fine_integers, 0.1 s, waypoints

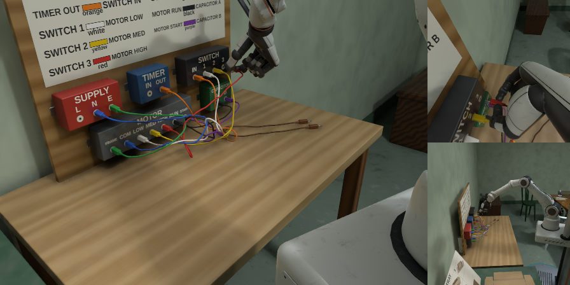R 864 -152 154, 45 42 -79, 31 -90 -31, 0, tips 24 49 154, 27 75 157, 9 64 89, -15 61 80, -31 59 72. Base. Camera -73 384 497, 79 -38 -48, -45 -89 -4
86448,-15175,15371,-26299,-3040,-7361,0,2396,4857,15446,2708,7480,15658,922,6408,8910,-1466,6093,7980,-3104,5891,7244,0,0,0

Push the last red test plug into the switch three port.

87003,-14968,15766,-27520,-2465,-4810,0,2686,6987,14392,3061,5404,14346,921,6339,8978,-1500,6140,7944,-3003,5830,7302,7,8,6
